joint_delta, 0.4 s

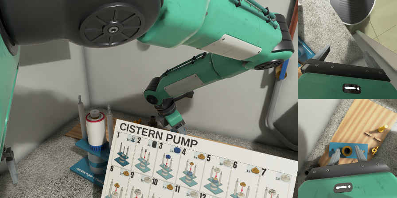R joints 43 66 -82 88 45 -72 -48, 466 -589 865, -3 -47 -88, -100 7 0, 49. L joints 13 10 -54 116 18 -115 61, 347 3 942, 0 0 -100, 0 100 0, 110. Torso joints 836. Base. Camera -203 -198 1402, 83 -32 -46, -36 -93 0

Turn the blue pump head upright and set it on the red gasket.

R493489498483496510502500 B500500500
